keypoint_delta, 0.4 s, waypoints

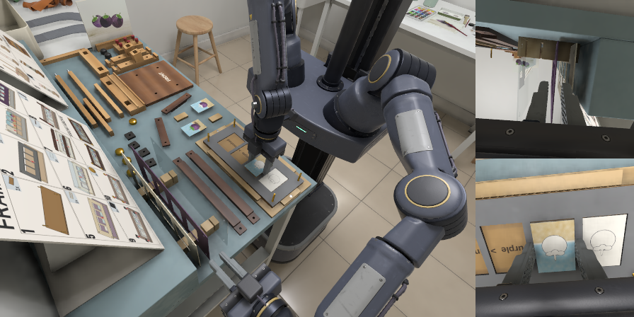R 104 601 488, 0 100 0, 66 0 -75, 49. L 3 563 192, -64 26 72, -74 3 -67, 16. Base. Camera 634, 5 77 64, 100 -7 0

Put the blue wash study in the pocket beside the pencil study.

R500500500490500511510501489 L500500500 B500500500
